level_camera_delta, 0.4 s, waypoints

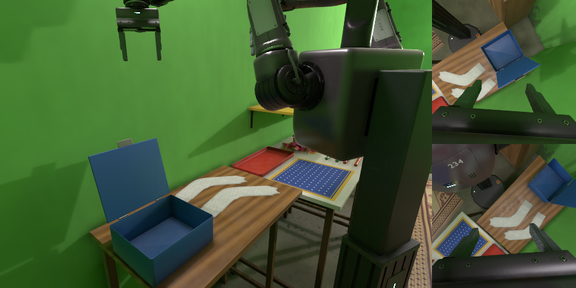R 179 -37 900, -1 97 -22, -99 -5 -15, 93. L -210 -23 736, 6 98 -17, -97 1 -25, 82. Base. Camera 1372, 0 31 95, 100 1 0

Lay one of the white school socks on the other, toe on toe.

R475557516481544496443 L508548488484527487455 B500500500
